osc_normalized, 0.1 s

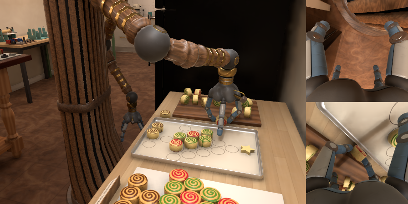R 634 -184 925, 0 8 -100, -100 10 1, 45, tips 0 -32 179, 135 0 166, 0 33 179, -135 0 167. L 66 298 524, -1 0 -100, -47 -88 0, 195, tips 0 110 179, 110 0 179, 0 -110 179, -110 0 179. Base. Camera 540 -1284 1442, -19 91 -38, 98 20 0

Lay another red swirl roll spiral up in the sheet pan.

[-0.010, -0.086, 0.022, 0.005, 0.001, -0.026, 0.69, 0.000, 0.000, 0.000, 0.000, 0.000, 0.000, 0.000, 0.000, 0.000, 0.000, 0.000, 0.000, 0.000, 0.000, 0.000, 0.000, 0.000, 0.000, -1.00, 0.000, 0.000, 0.000, 0.000, 0.000, 0.000, 0.000, 0.000, 0.000, 0.000, 0.000, 0.000, 0.000, 0.000, 0.000]
